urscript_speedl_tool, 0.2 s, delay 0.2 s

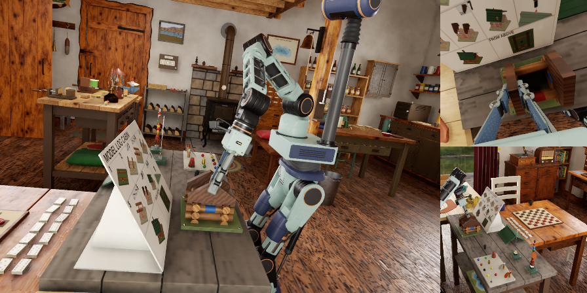R 26 334 879, -32 94 -12, -11 9 99, 22. Base. Camera 457, 3 23 97, 99 -14 0

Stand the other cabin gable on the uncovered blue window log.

speedl(in_tool([-0.002, -0.011, 0.005, -0.12, -0.01, -0.09]), a=5)
rq_move(255)
set_base([0.000, 0.000, 0.00])
